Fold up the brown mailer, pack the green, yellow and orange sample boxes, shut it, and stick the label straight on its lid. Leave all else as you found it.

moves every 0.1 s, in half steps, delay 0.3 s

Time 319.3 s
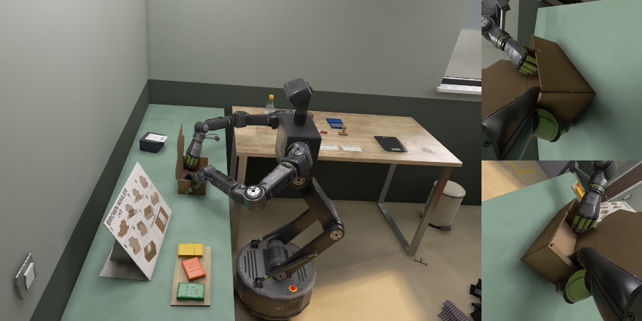C530 R456774704475597501499501400006t514536622i520556623m504557623r487558621l472561609e519730778 L456777647445583494508498400004t514468624i521449624m503448625r488448622l472448609e535728573

R508500498497496524500l500499500
R508502500497496530500m500495498r501497499
R508502498497498532500m500494497
R508504498499500530500t505523490i499491496r501496499
R508506496499500528500
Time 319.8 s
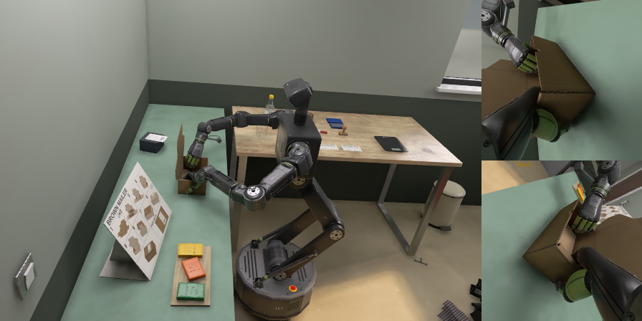C530 R456774704464593500501500400004t515537622i521556624m505557624r487558621l473559609e521731781 L456777647445583494508498400004t514468624i521449624m503448625r488448622l472448609e535728573

R506510496499500518500
R504514496r500496498
R502516498i500492497
R502520498
R502522498
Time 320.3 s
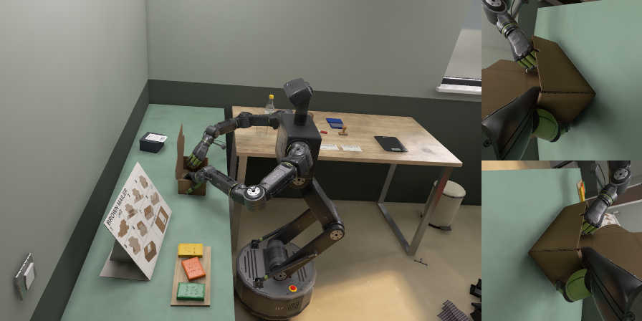C530 R456775704443582499501499400004t514537622i521556623m505557624r488557621l473558609e527735787 L456777647445583494508498400004t514468624i521449624m503448625r488448622l472448609e535728573

R502524498
Rt504525489i499490496m500496498r500497499
hold
hold
R502526498t503514495i500494498m500497499r500498499
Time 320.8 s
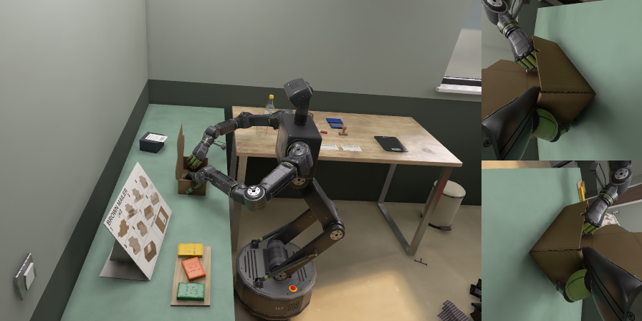C530 R456775704444583499501499400004t513537622i521556623m504557624r487557621l473558609e527735787 L456777647445583494508498400004t514468624i521449624m503448625r488448622l472448609e535728573

R502530498t501501500i500499500m500499500r501500500
R502532498t501499500i500502500m500501500r500501500l500502500
R502534500t501500500
hold
R502530504i500499500m500501500r500501500
Rt502504499
Rt502505498
